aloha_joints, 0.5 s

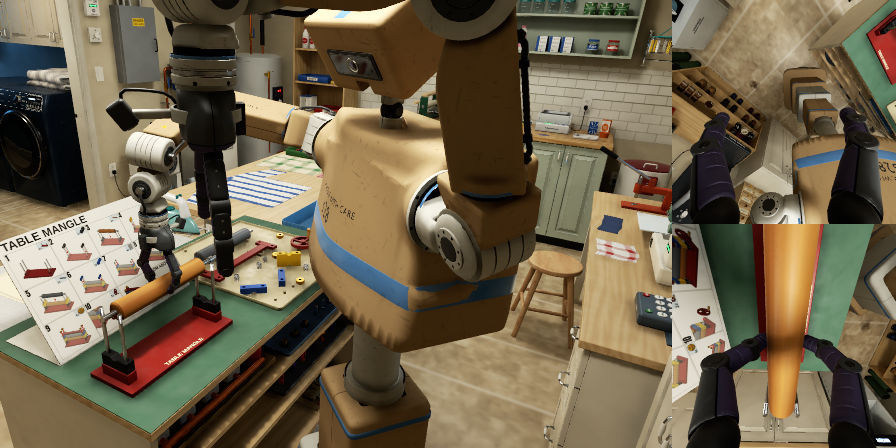R joints 106 38 -121 100 -67 9 19, 397 -310 174, -1 0 -100, -65 76 0, 35, tips 0 -25 145, 0 27 146. L joints 165 10 -141 91 -69 72 -122, 340 231 521, 0 0 -100, 0 -100 0, 126, tips 0 75 146, 0 -74 147. Torso joints 686. Base. Camera 397 712 725, -35 -86 -38, -93 36 4
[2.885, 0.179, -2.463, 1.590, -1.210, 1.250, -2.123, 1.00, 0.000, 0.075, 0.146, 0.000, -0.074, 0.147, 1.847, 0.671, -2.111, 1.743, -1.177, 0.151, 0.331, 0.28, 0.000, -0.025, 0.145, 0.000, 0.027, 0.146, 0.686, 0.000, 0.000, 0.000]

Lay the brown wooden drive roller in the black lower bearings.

[2.885, 0.179, -2.464, 1.590, -1.210, 1.251, -2.124, 1.00, 0.000, 0.075, 0.146, 0.000, -0.074, 0.147, 1.633, 0.633, -2.147, 1.615, -1.027, 0.022, 0.264, 0.16, 0.000, 0.008, 0.130, 0.000, -0.021, 0.119, 0.686, 0.000, 0.000, 0.000]
